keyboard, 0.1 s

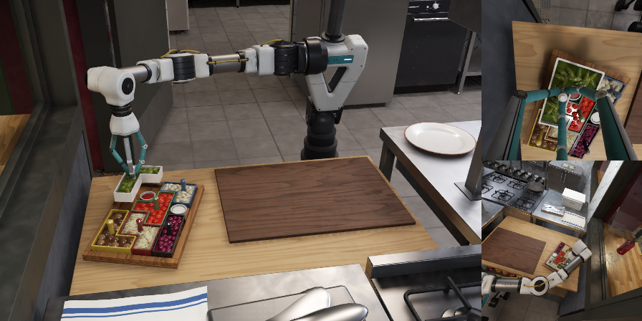R -335 794 1262, 2 100 1, 96 -2 -29, 8, tips 0 -9 199, 10 6 199, -8 6 199. Base. Camera 1683, 0 51 86, 100 0 0

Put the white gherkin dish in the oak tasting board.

> f1 z14
